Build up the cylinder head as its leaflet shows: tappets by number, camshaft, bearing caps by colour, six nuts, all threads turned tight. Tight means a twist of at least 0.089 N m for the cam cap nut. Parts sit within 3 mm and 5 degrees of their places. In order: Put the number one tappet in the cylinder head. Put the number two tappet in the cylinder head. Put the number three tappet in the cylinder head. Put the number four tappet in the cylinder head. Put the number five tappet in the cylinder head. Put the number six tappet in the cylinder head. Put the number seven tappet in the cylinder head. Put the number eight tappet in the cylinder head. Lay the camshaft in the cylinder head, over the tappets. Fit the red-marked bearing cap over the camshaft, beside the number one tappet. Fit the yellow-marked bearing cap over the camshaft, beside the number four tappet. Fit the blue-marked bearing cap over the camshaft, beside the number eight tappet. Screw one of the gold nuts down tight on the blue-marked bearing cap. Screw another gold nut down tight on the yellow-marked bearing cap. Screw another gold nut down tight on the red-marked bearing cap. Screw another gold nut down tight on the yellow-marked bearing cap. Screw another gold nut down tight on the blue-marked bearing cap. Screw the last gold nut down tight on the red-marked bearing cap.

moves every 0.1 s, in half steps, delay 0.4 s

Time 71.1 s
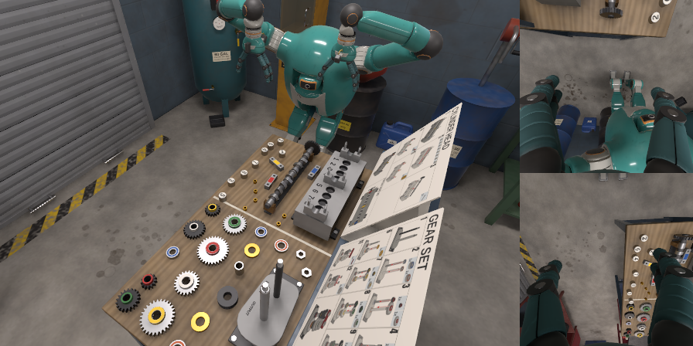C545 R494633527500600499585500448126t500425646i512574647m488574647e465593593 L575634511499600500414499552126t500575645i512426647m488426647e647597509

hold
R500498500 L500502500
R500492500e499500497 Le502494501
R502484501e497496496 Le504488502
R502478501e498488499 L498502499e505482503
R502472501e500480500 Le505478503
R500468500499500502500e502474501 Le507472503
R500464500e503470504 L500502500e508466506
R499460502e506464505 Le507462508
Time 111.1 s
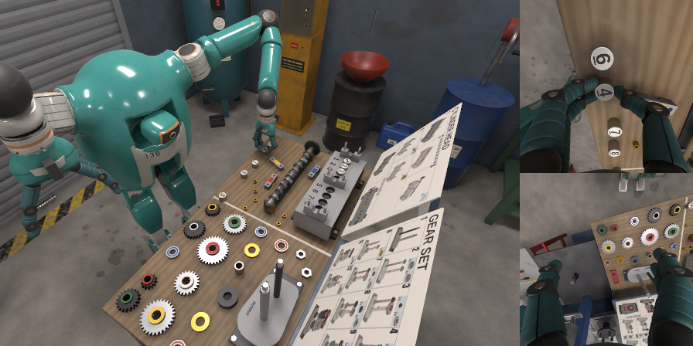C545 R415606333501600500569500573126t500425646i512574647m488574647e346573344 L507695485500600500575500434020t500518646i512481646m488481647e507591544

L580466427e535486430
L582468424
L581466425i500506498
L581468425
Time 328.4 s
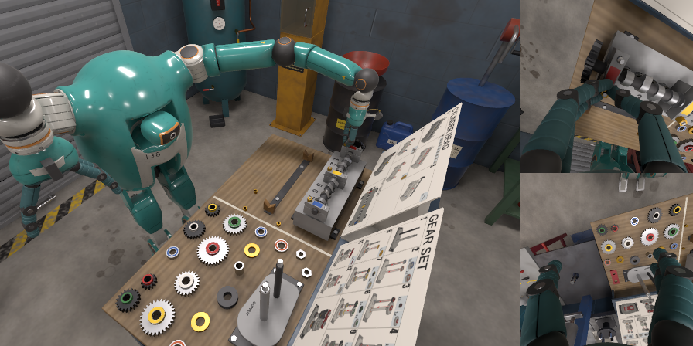C545 R415605333501600500569499573126t500425646i512574647m488574647e346573343 L582664458500600500473500404000t500509645i512501643m488488647e522602503

L496502498498600499500e498496504
L496502500498598499500
L494502504500594500500t500487494i500503498m500519492
L495504506500582500500t500487493i500504498m500516493
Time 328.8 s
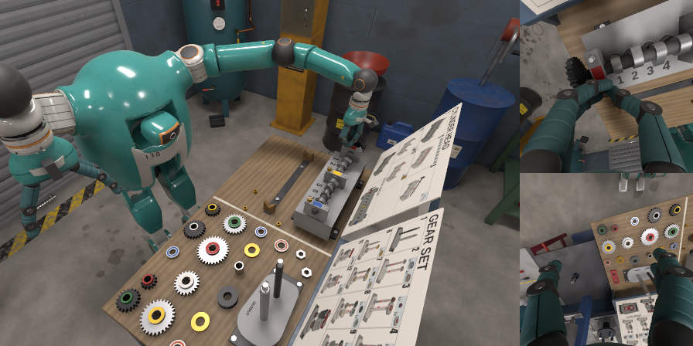C545 R415605333501600500569499573126t500425646i512574647m488574647e346573343 L581664457500600500415500448000t500509645i512501643m488488647e522602503

L495506506500550500500
hold
L500508504502504501500
hold
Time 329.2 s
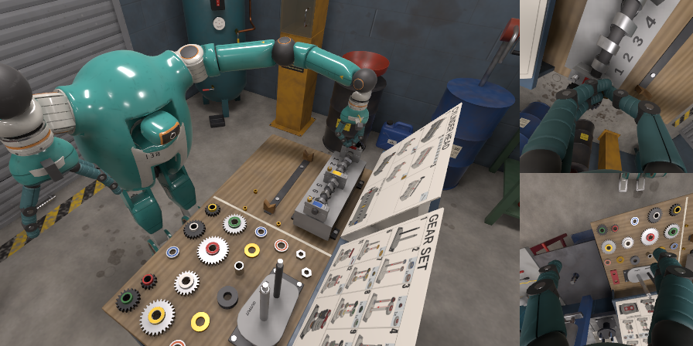C545 R415606333501600500569499573126t500425646i512574647m488574647e346573344 L580664456500600499401500517000t500505643i512499643m488489647e522602504

hold
Lt500491496i500504498m500512495
L500506504t500497499i500501500m500504499
Lt500501500i500499500m500499500
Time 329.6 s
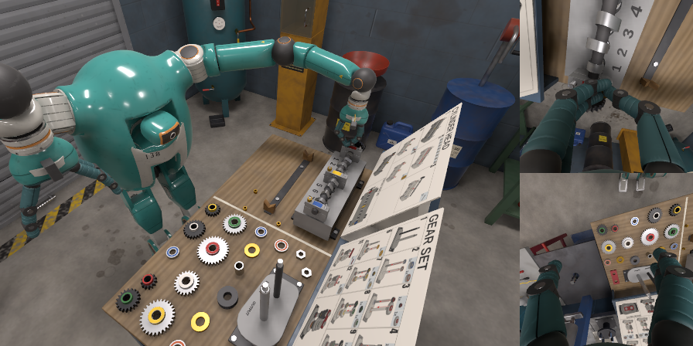C545 R415606333501600500569499573126t500425646i512574647m488574647e346573344 L580663456500600499405500532000t500505643i512499643m488488647e522602504

Lt500502500i500498500m500498500
Lt500504500i500497500m500497500
Lt500505500i500496500m500496499
Lt500510502i500490502m500495499
Lt500512503i500490502m500498499
Lt500512503i500492502
Lt500504501i500495501m500501500
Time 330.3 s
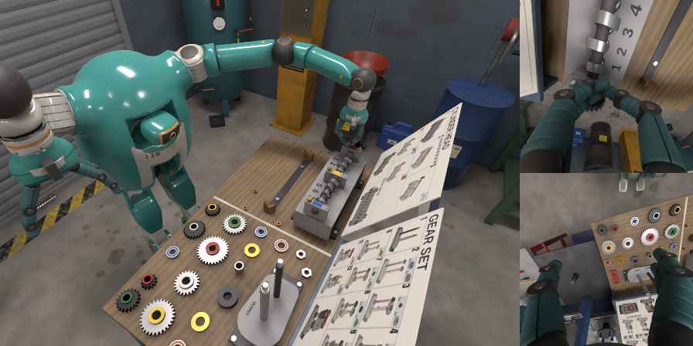C545 R415606333501600500569499573126t500425646i512574647m488574647e346573343 L579663457500600500405500532000t500506642i512497643m488486648e522602504

Lt500499500i500497501
hold
L500498500
L500496500
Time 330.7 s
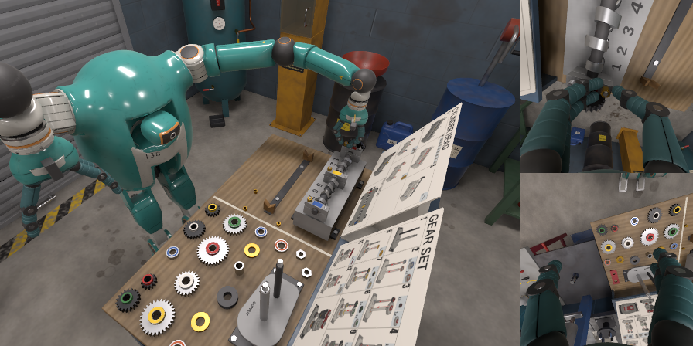C545 R415605333501600500569500573126t500425646i512574647m488574647e346573344 L580664457500600500405500532017t500518645i512487645m488482647e522602505

L500494500
hold
L500498500
hold
hold
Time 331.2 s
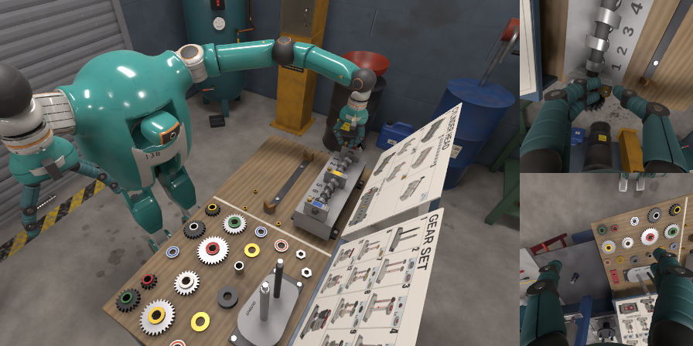C545 R415605333501600500569500573126t500425646i512574647m488574647e346573344 L580664457500600500405500532017t500518645i512484646m488483647e522602505

L500502504500456500500
L502504510500414500500
L501504507502400501500
L501502503502398501500
L501500498500398500500
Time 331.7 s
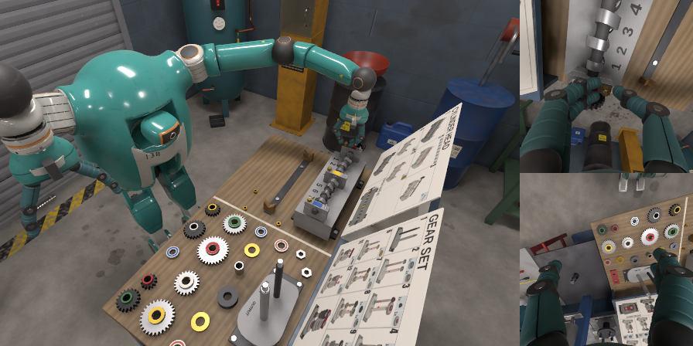C545 R415605333501600500569500573126t500425646i512574647m488574647e346573344 L580663457500600500405500532017t500518645i512484646m488483647e522602505

L503500499500398500500
L503500499502396501500e499492493
L503500499502398501500
L501502498500398500500
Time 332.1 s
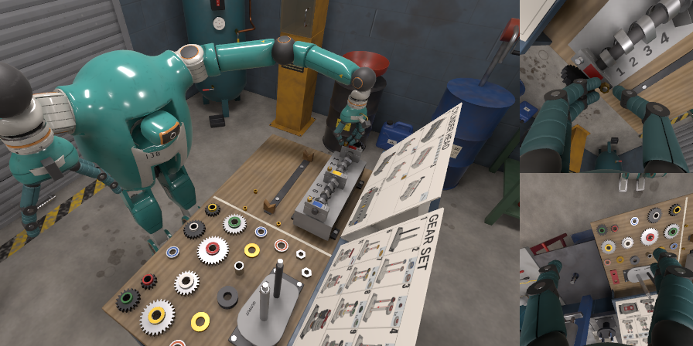C545 R415605333501600500569500573126t500425646i512574647m488574647e346573344 L580664458500600500407500463017t500518645i512484646m488483647e522602505

L500504500500398500500
L502504501502398501500
L502502501500404500500
L500502500500440500500
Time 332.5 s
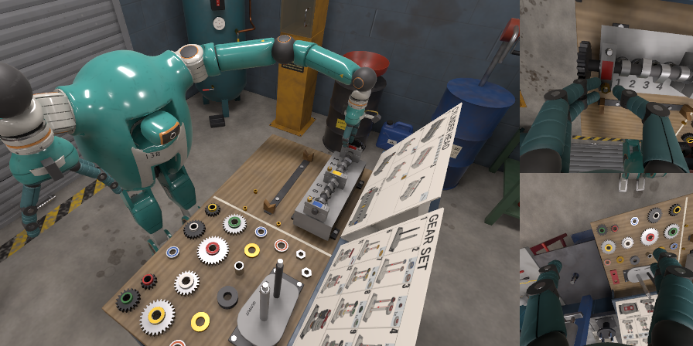C545 R415605333501600500569500573126t500425646i512574647m488574647e346573343 L580663458500600500460500408017t500518645i512484646m488483647e522601505

hold
hold
L501500498500500500500
hold
